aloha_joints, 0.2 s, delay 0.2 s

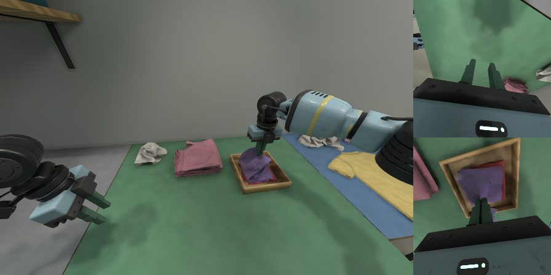R joints 128 34 -97 68 -84 89 32, 635 -269 125, -2 -1 -100, 4 -100 1, 2. L joints 124 66 -87 124 99 -78 -23, 435 242 139, 5 -28 -96, 99 17 0, 30. Torso joints 340. Base. Head -6 34. Camera 224 -9 499, 82 -8 -57, -10 -99 0
[2.158, 1.157, -1.521, 2.168, 1.735, -1.358, -0.394, 0.27, 2.231, 0.592, -1.700, 1.191, -1.463, 1.560, 0.557, 0.02, 0.340, 0.000, 0.000, 0.000, -0.101, 0.601]

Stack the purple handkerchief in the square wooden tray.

[2.158, 1.157, -1.521, 2.168, 1.735, -1.359, -0.394, 0.27, 2.176, 0.639, -1.713, 1.180, -1.490, 1.505, 0.530, 0.01, 0.340, 0.000, 0.000, 0.000, -0.101, 0.601]
